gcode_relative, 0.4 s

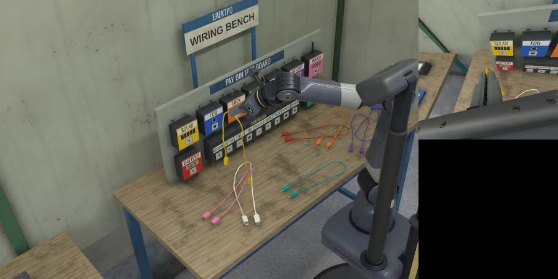R 404 349 417, 74 34 -58, 42 -91 0, 2. Base. Camera -602 1150 1242, 67 -46 -58, -62 -78 -8

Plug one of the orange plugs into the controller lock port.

G91 G1 X0.0 Y0.0 Z0.0 A0.0 B0.0 C0.0 S0.2
